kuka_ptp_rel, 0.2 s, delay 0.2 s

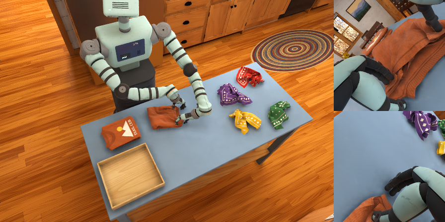R joints 73 -1 -71 63 81 -71 24, 417 187 858, -5 -20 -98, 29 93 -20, 41, tips 13 13 104, 18 66 105, 3 66 106. L joints 57 28 -33 42 133 -107 -63, 537 151 859, -6 -22 -97, 28 93 -23, 40, tips 13 -13 104, 18 -65 105, 4 -66 105. Torso joints 284. Base. Camera 1167 -294 2098, -50 27 -82, 43 90 3

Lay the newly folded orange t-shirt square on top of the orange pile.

R: PTP_REL {A1 -0.15, A2 -0.05, A3 -0.01, A4 -0.28, A5 -0.06, A6 0.20, A7 -0.34}
R: GRIP(40.8)
L: PTP_REL {A1 0.12, A2 -0.23, A3 0.02, A4 -0.62, A5 -0.09, A6 -0.01, A7 -0.38}
L: GRIP(39.7)
